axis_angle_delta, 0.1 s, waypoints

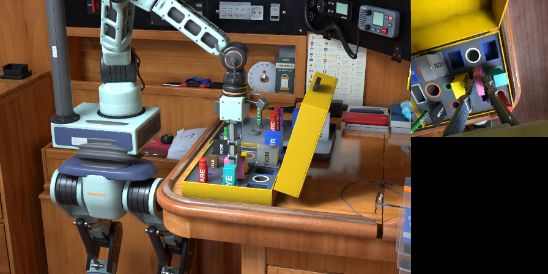R -171 -407 90, 0 0 -100, -100 0 0, 18. Base. Camera -1704 -760 720, 91 26 -34, 27 -96 -1

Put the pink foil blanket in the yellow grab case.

position: 0.0 0.0 -0.1; rotation: 0.00 0.99 0.16 0.2; gripper: 2.2
base: 0.0 0.0 0.0
